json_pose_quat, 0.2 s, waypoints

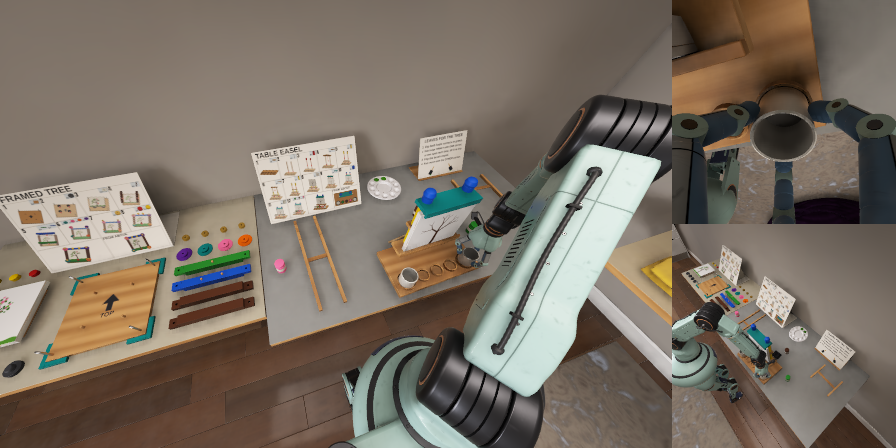R 283 -395 851, -1 0 -100, -68 -73 0, 50, tips 0 -33 146, 28 16 146, -30 17 147. Base. Head -17 53. Camera 40 188 1562, 58 -18 -79, -30 -96 0
{"arm": {"position": [0.283, -0.395, 0.851], "rotation": [0.000, 0.931, -0.365, -0.003], "gripper": 0.050, "thumb": [0.000, -0.033, 0.146], "index": [0.028, 0.016, 0.146], "middle": [-0.030, 0.017, 0.147]}, "base": [0.000, 0.000, 0.000], "head": [-0.300, 0.918]}

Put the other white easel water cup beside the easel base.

{"arm": {"position": [0.283, -0.394, 0.851], "rotation": [0.000, 0.931, -0.365, -0.004], "gripper": 0.035, "thumb": [0.000, -0.028, 0.145], "index": [0.024, 0.013, 0.145], "middle": [-0.024, 0.013, 0.145]}, "head": [-0.299, 0.918]}
